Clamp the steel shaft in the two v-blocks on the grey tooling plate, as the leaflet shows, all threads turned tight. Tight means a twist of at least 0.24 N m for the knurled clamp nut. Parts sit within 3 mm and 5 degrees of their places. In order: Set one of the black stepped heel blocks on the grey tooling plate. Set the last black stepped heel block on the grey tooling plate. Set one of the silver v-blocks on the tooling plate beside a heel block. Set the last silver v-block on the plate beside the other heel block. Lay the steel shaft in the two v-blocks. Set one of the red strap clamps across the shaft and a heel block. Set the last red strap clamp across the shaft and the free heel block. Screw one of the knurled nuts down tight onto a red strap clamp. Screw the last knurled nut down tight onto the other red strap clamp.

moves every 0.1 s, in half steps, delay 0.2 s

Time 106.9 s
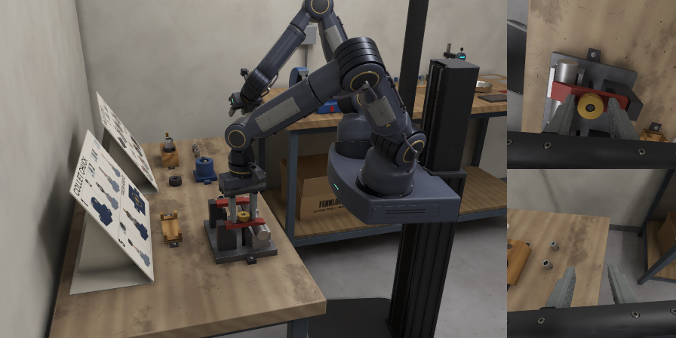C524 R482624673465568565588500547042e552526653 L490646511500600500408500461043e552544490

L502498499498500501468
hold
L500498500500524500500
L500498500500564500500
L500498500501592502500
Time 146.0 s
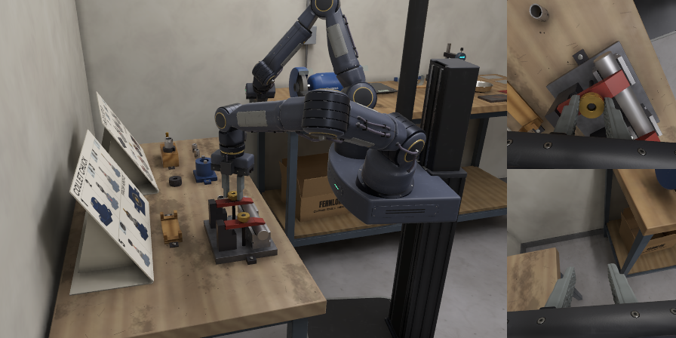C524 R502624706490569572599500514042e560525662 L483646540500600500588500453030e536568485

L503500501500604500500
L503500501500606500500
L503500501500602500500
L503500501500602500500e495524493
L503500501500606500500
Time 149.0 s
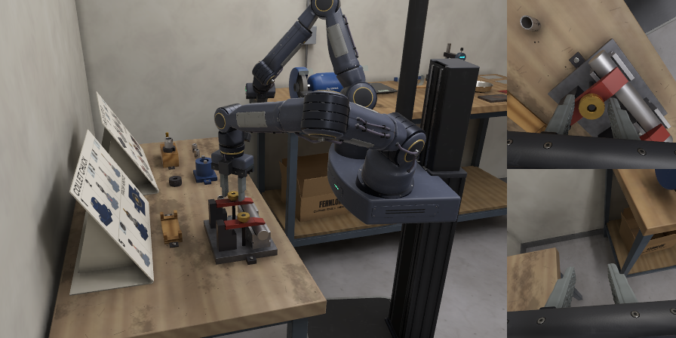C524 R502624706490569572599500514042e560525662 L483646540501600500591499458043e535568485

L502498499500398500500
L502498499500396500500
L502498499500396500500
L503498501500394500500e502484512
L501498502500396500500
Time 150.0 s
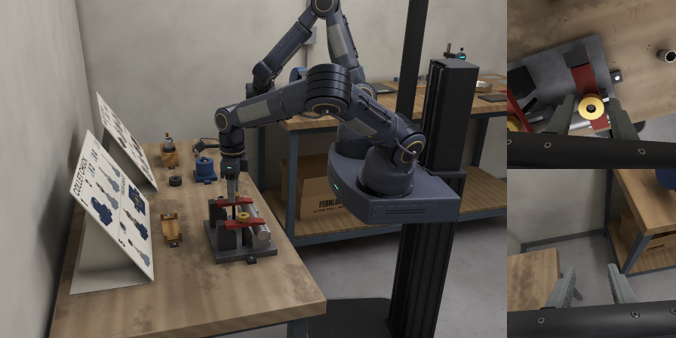C524 R502624706490569572599500514042e560525662 L483646540500600500504500600043e537556493

L502498499501396502500
L503498501500394500500
L502498499500394500500
L502498499500398500500e500486517
L502498499500398500500
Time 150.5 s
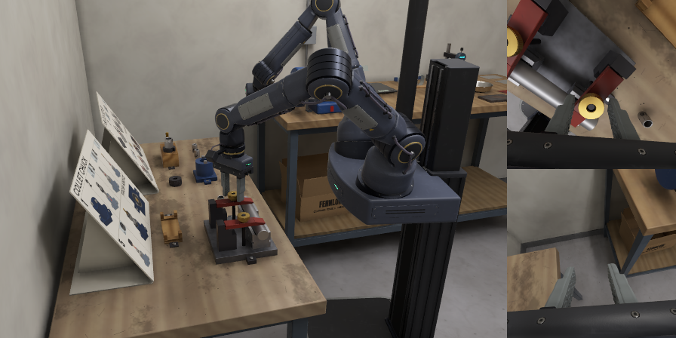C524 R502624706490569572599500514042e560525662 L483646540500600500413500549043e539548500

L502500499500398500500
L502498499500396500500
L503498501500402500500
L503498501500440500500
L502498499500480500500
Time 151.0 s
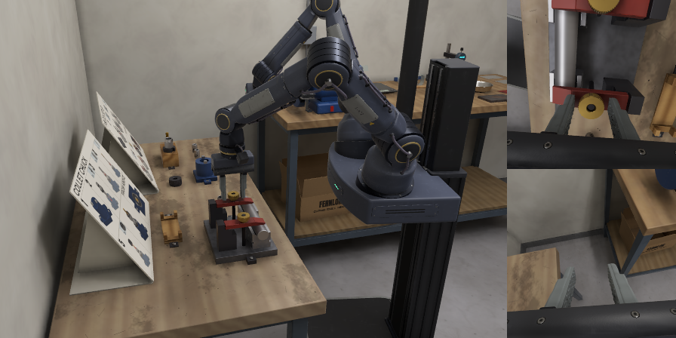C524 R502624706490569572599500513042e560525662 L483646540500600500407500464043e539545504

hold
L502500499500500500500
hold
L502498499500500500460
L502498499500500500460
L502498499500500500460
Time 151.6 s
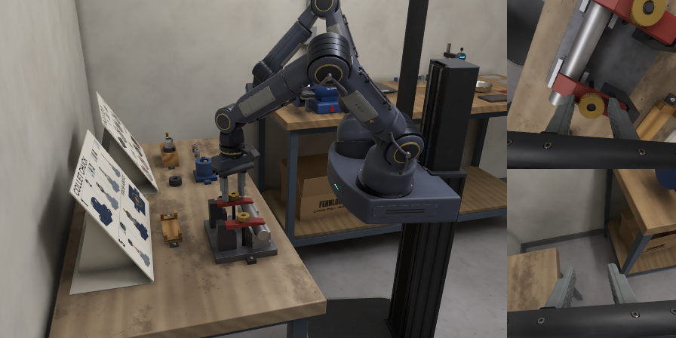C524 R502624706490569572599500514042e560525662 L483646540500600500420500440043e539544506

hold
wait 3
L502500499500500500469
L502500499500508500500
L502500499500544500500
L502500499500582500500
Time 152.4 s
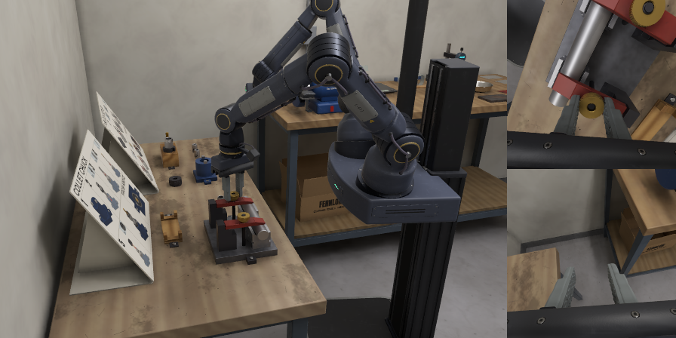C524 R502624706490569572599500514042e560525662 L483646540500600500419500441030e539544506

L502500499500600500500
L502500499500602500500
L502500499500602500500
L502500499500604500500e496524472
L502500499500606500500
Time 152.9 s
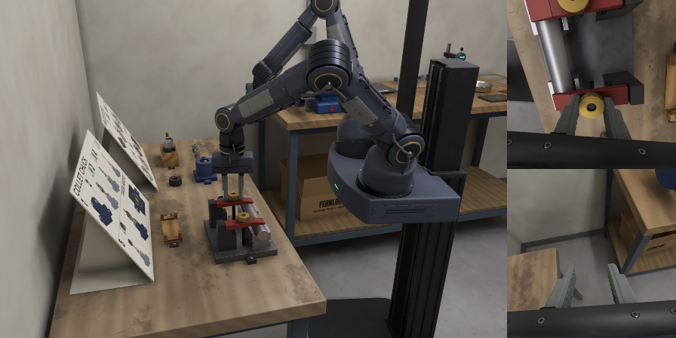C524 R502624706490569572599500514042e560525662 L483646540500600500400500508030e539547502

L502500499500606500500
L502500499500604500500
L500500500500604500500
L500500500500604500500
L500500500502604499500
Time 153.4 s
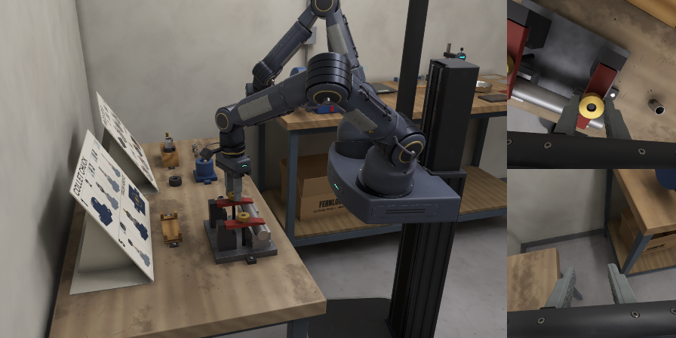C524 R502624706490569572599500514042e560525662 L483646540500600500460500592030e538554494

L500500500502606499500
L500500500501606502500
L500500500501604502500e497528480
L501500502502602499500
L501500502502604499500
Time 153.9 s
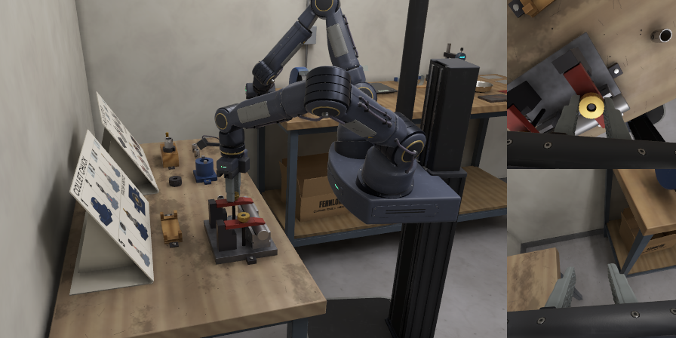C524 R502624706490569572599500514042e560525662 L483646540500600500547500589030e537558491

L501500502500606500500
L501500502500606500500
L503500501502604499500
L503500501502604499500
L503500501500604500500e495530487
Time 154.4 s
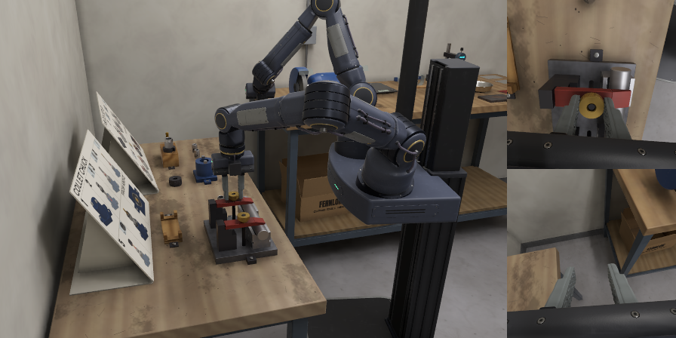C524 R502624706490569572599500514042e560525662 L483646540500600500600500501030e536566486

L503500501500604500500
L503500501500602500500
L503500501500604500500
L503500501500604500500
L503500501500602500500
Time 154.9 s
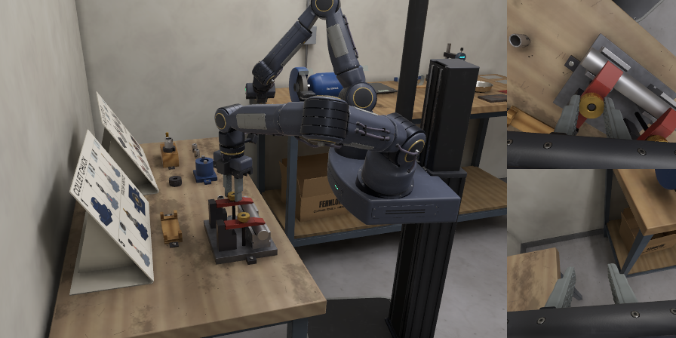C524 R502624706490569572599500514042e561525662 L483646540500600500564500423030e535571484

L503500501500604500500e494526494
L503500501499604498500
L502500499499598498500
L502500499500562500500
hold
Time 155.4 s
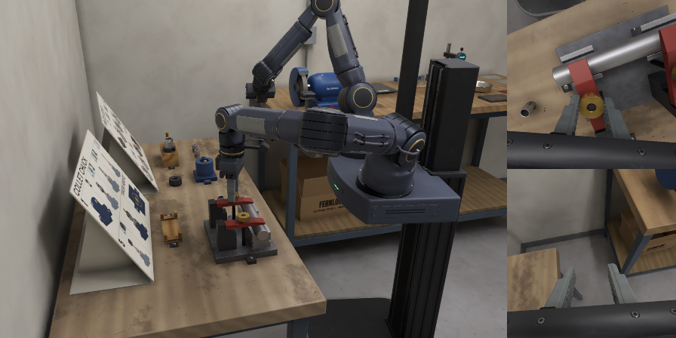C524 R502624706490569572599500513042e560525662 L483646540500600500472500404030e534576482

hold
hold
L502500499500500500513
hold
hold
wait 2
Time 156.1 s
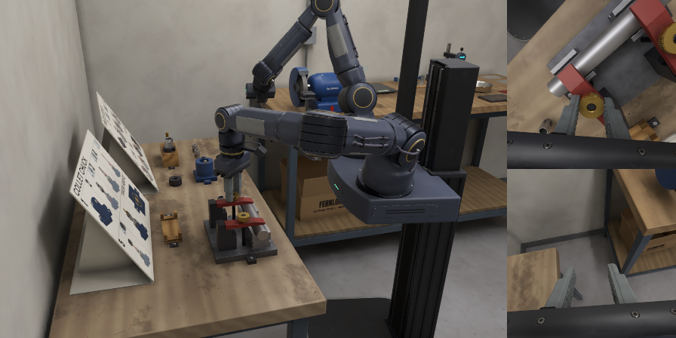C524 R502624706490569572599500514042e560525662 L483646540500600500447500415033e534578481

L503498501
L503498501500476500500
L503498501500434500500
L502498499500406500500e501488504
L502498499500398500500
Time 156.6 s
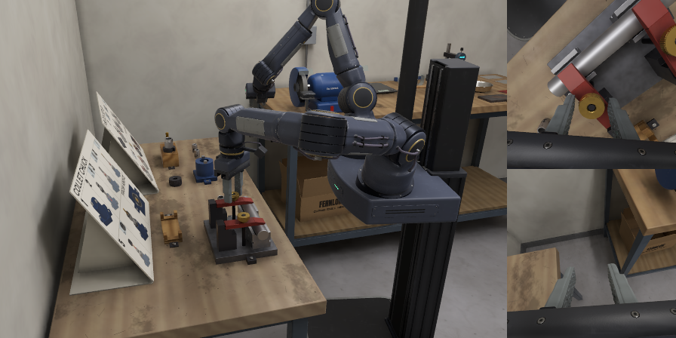C524 R502624706490569572599500514042e560525662 L483646540500600500453500412043e534577482

L502498499500396500500
L503498501501396502500
L502498499500396500500e502484506
L502498499500398500500
L502498499500398500500
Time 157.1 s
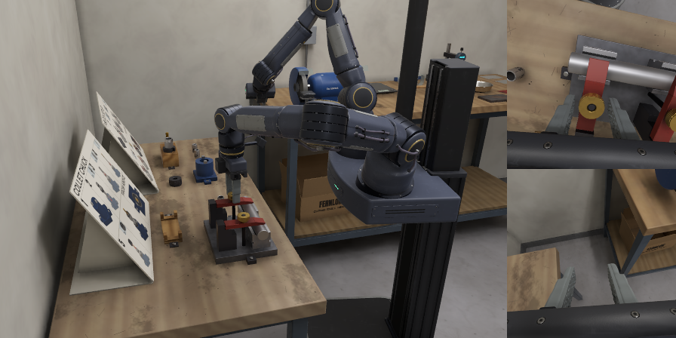C524 R502624706490569572599500514042e560525662 L483646540500600500544500410043e535572483

L503498501500396500500
L503498501500396500500e501486508
L502498499501396502500
L502500499500396500500
L502498499500396500500
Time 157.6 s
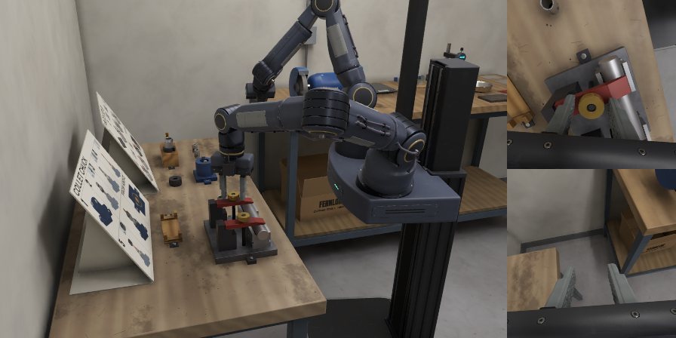C524 R502624706490569572599500514042e560525662 L483646540501600500599499487043e536567485

L503498501500396500500
L503498501500398500500
L502498499498398501500
L502498499498396501500
L502498499500398500500e502484512
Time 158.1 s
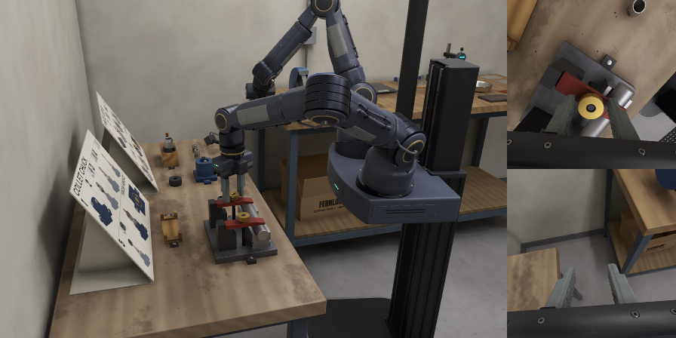C524 R502624706490569572599500514042e560525662 L483646540500600500558499582043e537559490

L502498499501398502500
L502498499501396502500
L503498501500394500500
L502500499500398500500
L500498500500396500500
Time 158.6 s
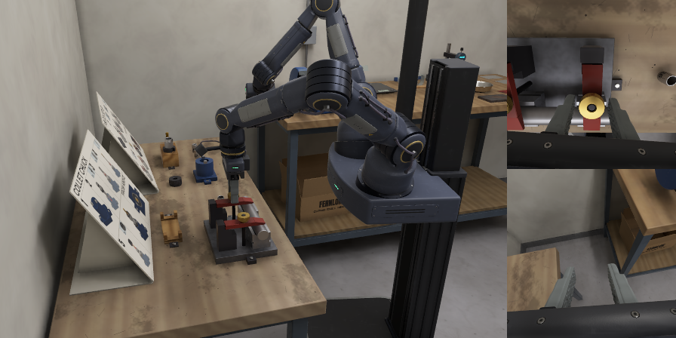C524 R502624706490569572599500514042e560525662 L483646540500600500464500593043e538553495

L502498499500398500500
L502498499500394500500
L503500501500396500500e500488517
L502498499500398500500
L502498499500394500500
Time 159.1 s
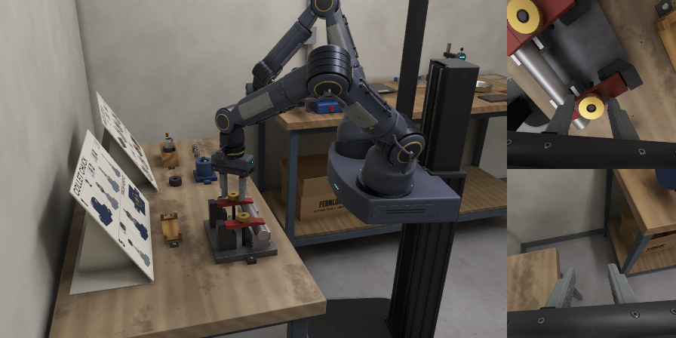C524 R502624706490569572599500514042e560525662 L483646540500600500405500531043e539548500

L502498499500394500500
L502498499500422500500
L502498499500464500500
L502500499500490500500
hold
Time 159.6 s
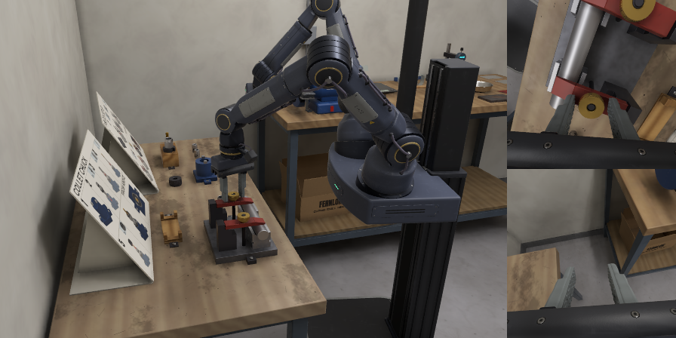C524 R502624707490569572599500514042e560525662 L483646540500600500419500441043e539544506

hold
hold
hold
L503498501
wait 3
L502500499500500500460
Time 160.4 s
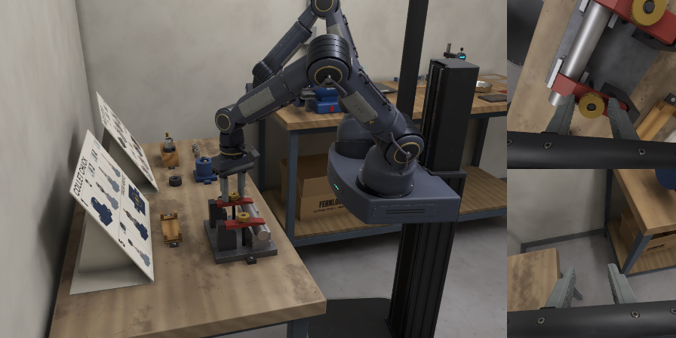C524 R502624706490569572599500514042e560525662 L483646540500600500420500441043e539544506

L502500499500500500460
L502498499500500500460
hold
L503498501500500500468
hold
L503498501500524500500
L503498501500566500500
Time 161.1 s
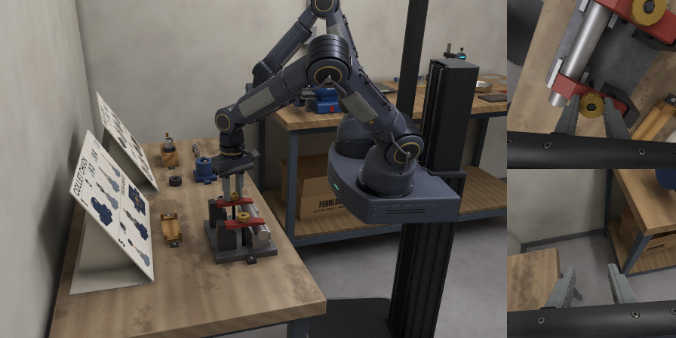C524 R502624706490569572599500514042e560525662 L483646540500600500420500441030e539544506

L504498499500594500500
L502498499500602500500
L502498499500604500500
L502498499500606500500
L502498499502604499500
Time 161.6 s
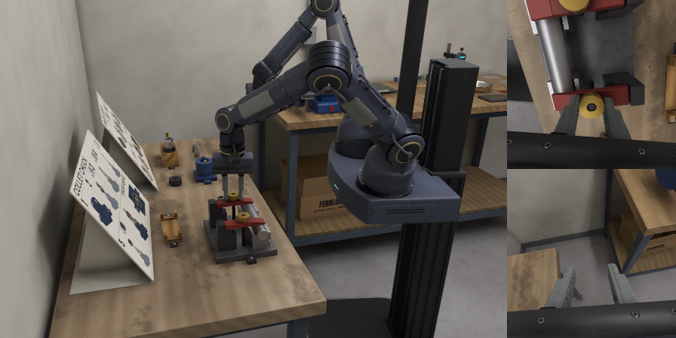C524 R502624706490569572599500514042e560525662 L483646540500600499400500508030e539547502

L502498499502604499500
L500500500500604500500
L500500500500606500500e494528477
L500500500500604500500
L500500500500604500500
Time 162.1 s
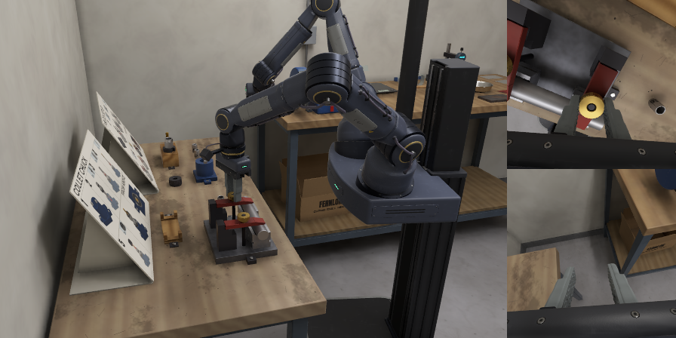C524 R502624706490569572599500514042e560525662 L483646540500600500451500587030e538552496

L501500502501602502500
L501500502501604502500
L501500502500604500500
L501500502502602499500e493530481
L501500502502604499500
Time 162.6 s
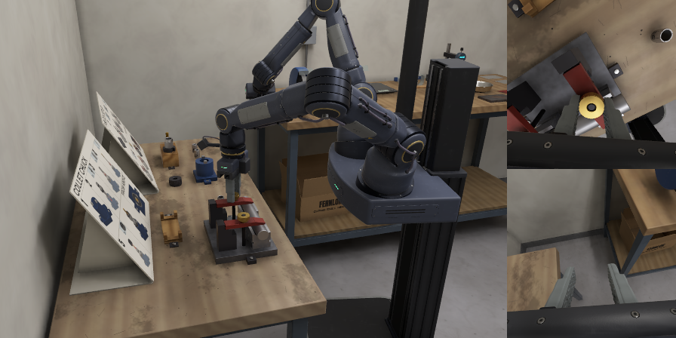C524 R502624706490569572599500514042e560525662 L483646540500600500554500584030e537559490

L501500504502606499500
L501500504502604499500
L501500504502604499500
L501500504502604499500
L501500504502604499500e495530487
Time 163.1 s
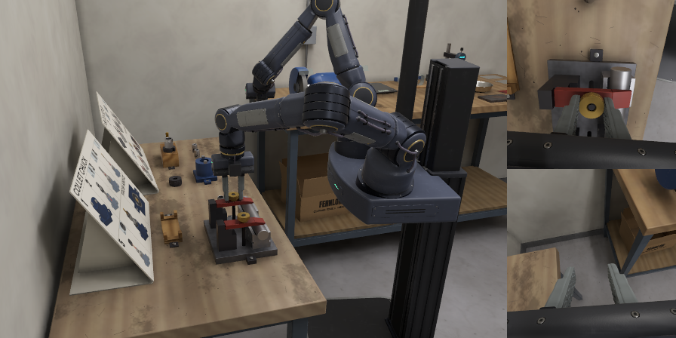C524 R502624706490569572599500514042e560525662 L483646540500600500599500510030e536565487

L503500503502604499500
L503500503502604499500
L503500503500606500500
L503500503500604500500
L503500503500606500500e494526494
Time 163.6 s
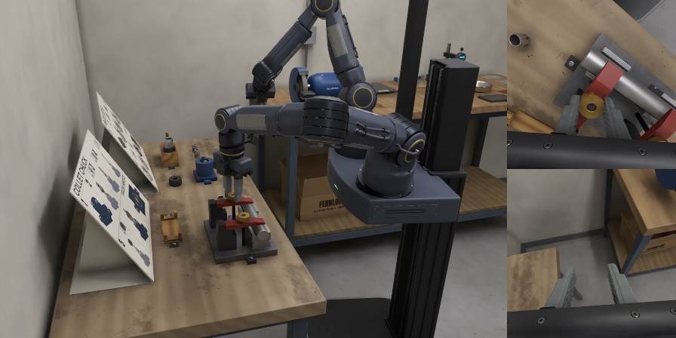C524 R502624706490569572599500514042e560525662 L483646540500600500557500418030e535572483

L503500503500604500500
L505500502500604500500
L505500502500604500500
L504500501499580498500
L504500501499540498500
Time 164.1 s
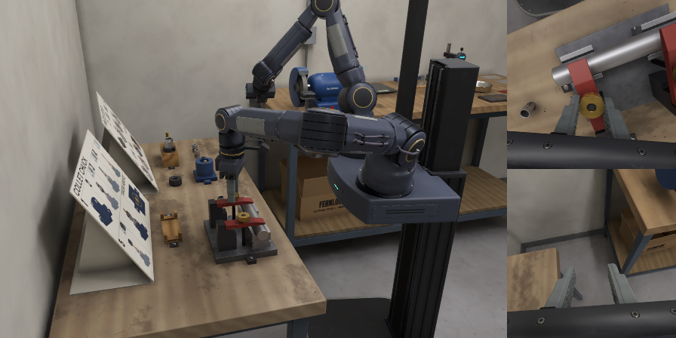C524 R502624706490569572599500514042e560525662 L483647540500600500472500404030e534576482

Le497510499
hold
hold
hold
L504500501500498500513
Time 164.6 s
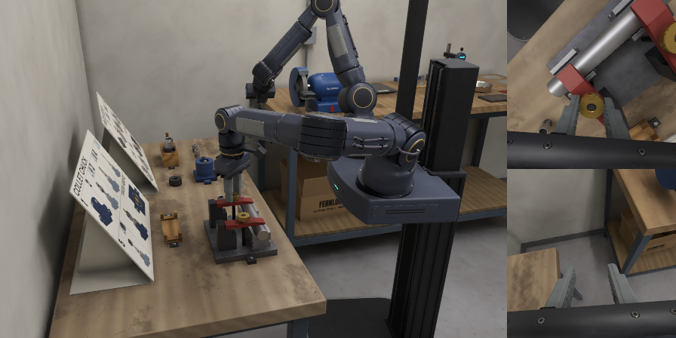C524 R502624706490569572599500514042e560525662 L483647540500600500447500415030e534579481

hold
hold
hold
L500498500500476500500
L500498500500434500500
L502498499500406500500
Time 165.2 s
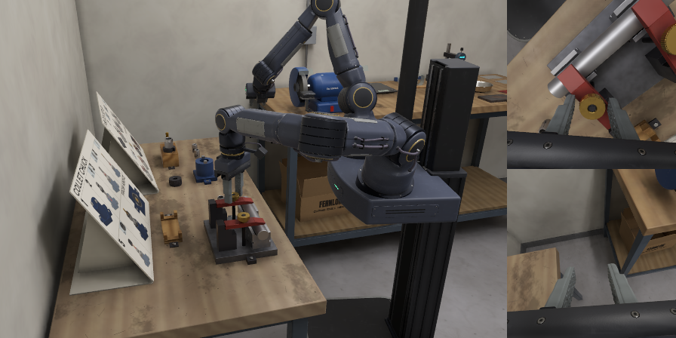C524 R502624706490569572599500514042e560525662 L483647540500600500449500414043e534579481

L502498499500398500500
L503498501500398500500e500486506
L503498501500398500500
L502498499500394500500
L502498499500396500500
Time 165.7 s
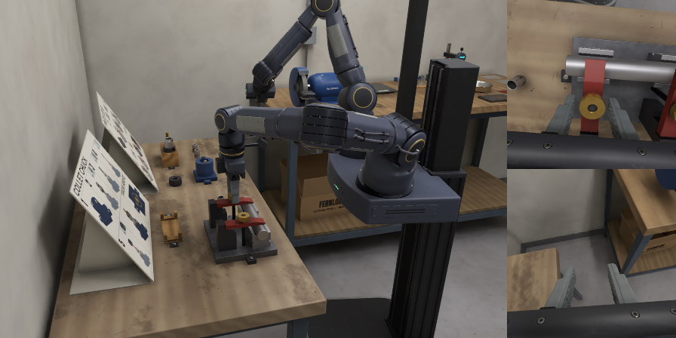C524 R502624706490569572599500514042e560525662 L483647540500600500534500406043e535574483

L502498499500396500500e501484508
L502498499500398500500
L503498501500394500500
L503498501500396500500
L503498501500398500500
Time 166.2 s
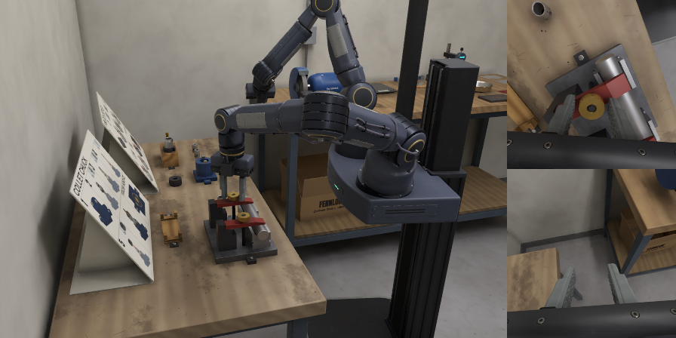C524 R502624706490569572599500514042e560525662 L483647540501600500599499487043e536567486

L502498499498396501500e502482510
L502498499498394501500
L502498499501396502500
L502498499501398502500
L502498499500396500500
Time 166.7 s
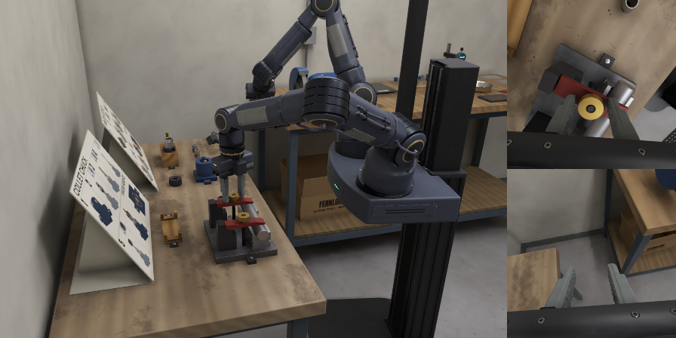C524 R502624706490569572599500513042e560525662 L483647540500600500573500568043e536562488

L502498499500396500500
L502498499500398500500
L502498499500398500500e501484515
L502498499500396500500
L502500499500396500500
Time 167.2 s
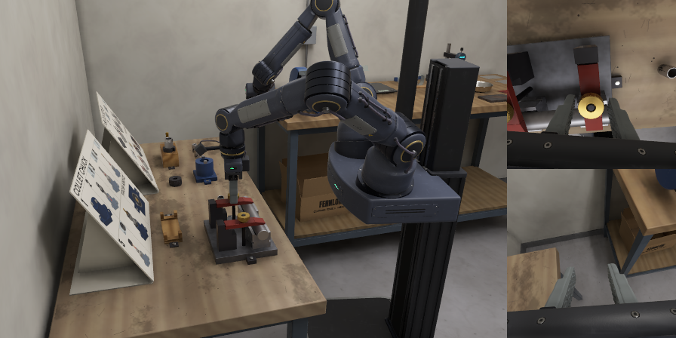C524 R502624706490569572599500514042e560525662 L483646540500600500483500599043e537556493

L503498501498396501500
L503498501500396500500
L502498499500398500500
L502498499500398500500
L502498499500398500500
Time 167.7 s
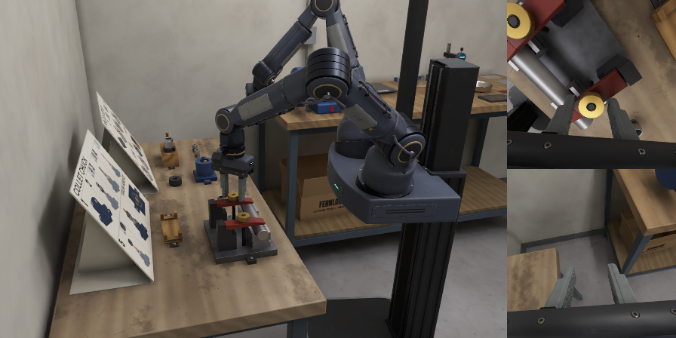C524 R502624706490569572599500514042e560525662 L483646540500600500408500540043e538550498

L502498499500396500500
L502498499500394500500e501488521
L502498499500420500500
L502498499500460500500
hold
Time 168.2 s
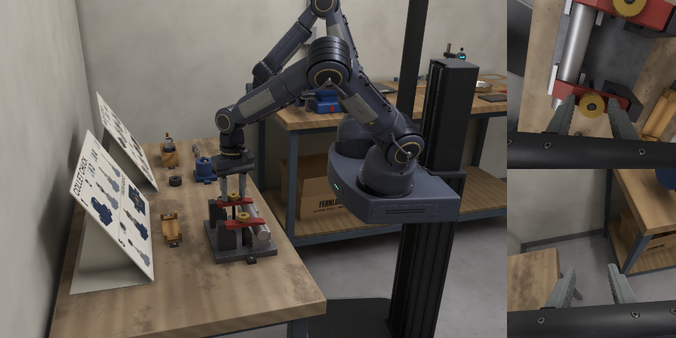C524 R502624707490569572599500514042e560525662 L483646540500600500414500448043e539545504

hold
L503498501500502500460
L503498501500500500460
L502500499500500500460
hold
L502498499500500500465
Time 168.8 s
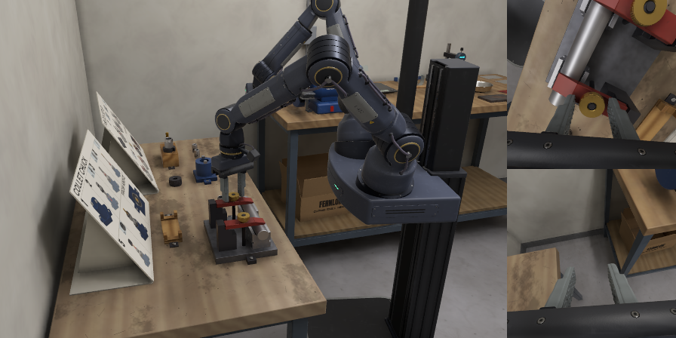C524 R502624706490569572599500514042e560525662 L483646540500600500420500440043e539544505

hold
L503498501500508500500
L503498501500546500500
L503498501500586500500
L502498499500606500500
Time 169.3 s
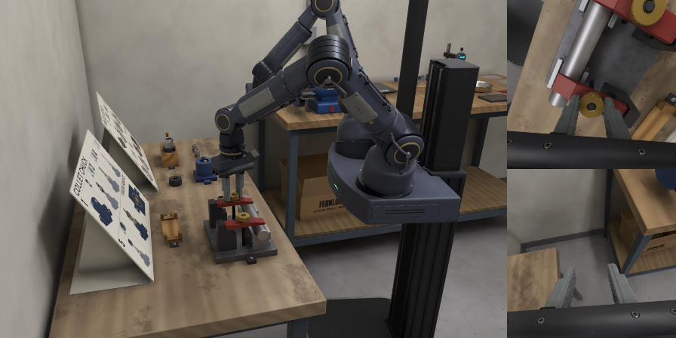C524 R502624706490569572599500514042e560525662 L483646540500600500418500442030e539545505

L502498499500608500500
L502498499500610500500
L502498499500608500500
L502498499500610500500
L500498500502606499500e494528472
